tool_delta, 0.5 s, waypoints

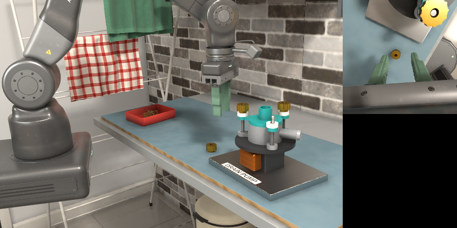R 108 271 908, 0 100 0, -52 0 -86, 38. Camera 408, -2 29 96, 100 6 0

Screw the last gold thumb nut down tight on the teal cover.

R463486577500500448500
